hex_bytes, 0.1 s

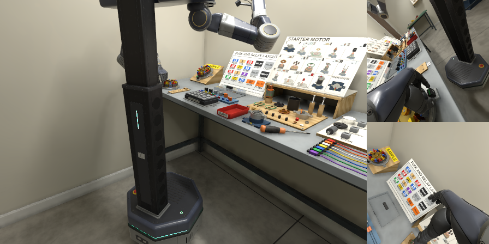R 411 30 1288, 0 100 0, 50 0 87, 96, tips 15 -12 123, 21 106 124, 4 106 125, -13 107 122, -28 104 102. L -176 369 1567, 4 100 -5, -59 7 81, 16, tips 15 -25 124, 16 -68 125, 6 -43 70, -10 -42 61, -21 -40 56. Base. Camera 1267, 0 40 91, 100 1 0

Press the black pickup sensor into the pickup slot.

8008008008008008000008008008008008008008008008008008008008008008007F68037588007F7772D2180080080080080080080A80180D800800800800800800800800800
